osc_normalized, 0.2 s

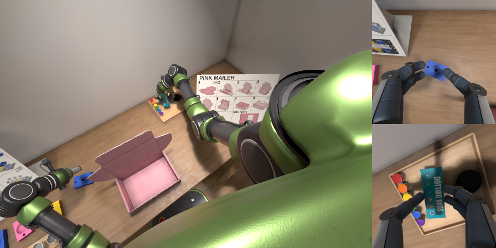R 700 -251 51, 17 1 -99, -24 -97 -5, 36, tips 0 -27 145, 12 26 146, -12 26 146. L 483 320 137, 45 15 -88, 8 -99 -12, 35, tips 0 27 146, 12 -25 147, -12 -25 147. Base. Camera 91 -35 846, 42 -26 -87, -52 -85 0

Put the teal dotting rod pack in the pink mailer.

[-0.170, 0.006, 0.198, -0.005, 0.004, 0.021, 0.66, 0.000, 0.000, 0.000, 0.000, 0.000, 0.000, 0.000, 0.006, 0.005, 0.000, 0.000, 0.000, 0.000, 0.000, 0.000, 0.44, 0.000, 0.000, 0.000, 0.000, 0.000, 0.000, 0.000, 0.000, 0.000, 0.000, 0.000, 0.000]
